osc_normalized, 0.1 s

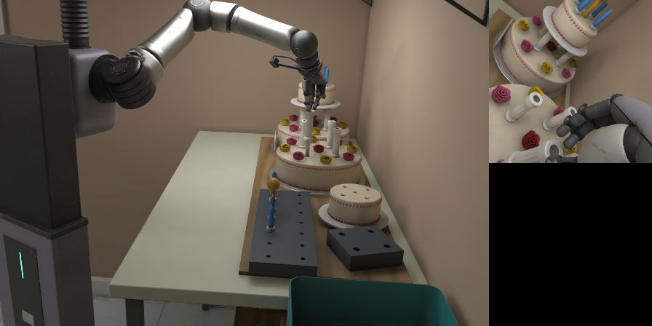R 474 -449 245, 0 0 -100, 100 2 0, 17, tips 12 24 105, 20 56 105, 5 53 105, -8 34 55. Base. Camera -799 -1044 547, 80 51 -32, 54 -84 3

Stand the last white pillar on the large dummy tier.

[0.000, 0.000, 0.000, 0.000, 0.000, 0.000, 0.82, 0.000, 0.000, 0.000, 0.000, 0.000, 0.000, 0.000, 0.000, 0.000, 0.000, 0.000, 0.000, 0.000, 0.000, 0.000]
